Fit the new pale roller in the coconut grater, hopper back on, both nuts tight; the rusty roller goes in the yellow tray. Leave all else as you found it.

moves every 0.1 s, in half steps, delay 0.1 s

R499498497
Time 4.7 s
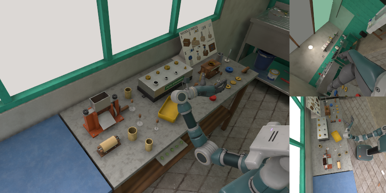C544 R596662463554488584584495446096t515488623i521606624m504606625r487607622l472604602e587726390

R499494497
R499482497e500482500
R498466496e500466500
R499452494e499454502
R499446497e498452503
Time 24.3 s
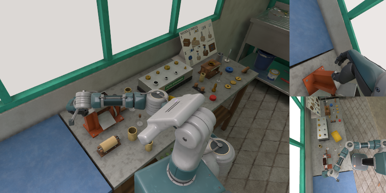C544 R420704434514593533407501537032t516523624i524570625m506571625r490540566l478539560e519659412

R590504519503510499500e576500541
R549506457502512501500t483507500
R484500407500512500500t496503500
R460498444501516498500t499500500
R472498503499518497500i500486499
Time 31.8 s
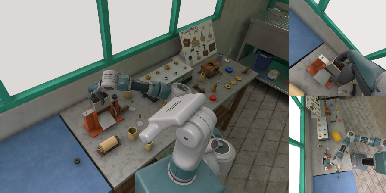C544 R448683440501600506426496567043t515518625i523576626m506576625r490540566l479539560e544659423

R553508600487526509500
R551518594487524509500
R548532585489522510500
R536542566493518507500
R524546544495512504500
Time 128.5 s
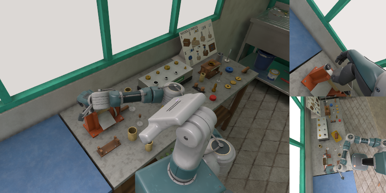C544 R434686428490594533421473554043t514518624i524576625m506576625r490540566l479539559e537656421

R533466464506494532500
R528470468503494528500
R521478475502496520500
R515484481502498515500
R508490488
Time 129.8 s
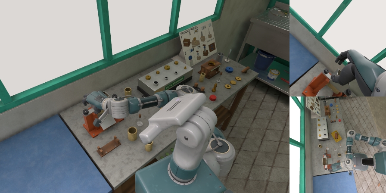C544 R441678420464586535429450549043t514518624i524576625m506576625r490540566l479539560e552662424

hold
hold
hold
hold
hold
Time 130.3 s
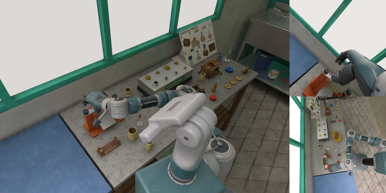C544 R441678420464586535428450549043t514518624i524576625m506576625r490540566l479539560e551662424

hold
hold
hold
hold
hold
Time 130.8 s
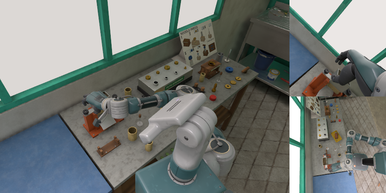C544 R441678420464586535428450549043t514518624i524576625m506576625r490540566l479539560e551662424

done
